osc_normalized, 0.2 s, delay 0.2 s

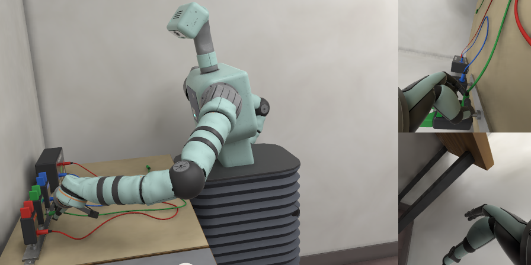R 64 -336 623, 31 -27 -91, 70 -58 42, 81, tips 13 -10 103, 18 89 104, 3 90 105. L 576 235 846, 55 -26 -79, 1 95 -31, 2, tips 15 -28 90, 15 -48 91, 6 -37 53. Base. Camera 346 1390 1358, -17 -95 -26, -98 19 -5

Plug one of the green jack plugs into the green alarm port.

[0.000, 0.000, 0.000, 0.000, 0.000, 0.000, -1.00, 0.000, 0.000, 0.000, 0.000, 0.000, 0.000, 0.000, 0.000, 0.000, 0.017, 0.003, 0.000, 0.000, 0.000, 0.000, 1.00, 0.003, -0.006, -0.006, 0.003, 0.009, -0.006, 0.000, 0.000, 0.000, 0.000, 0.000, 0.000]
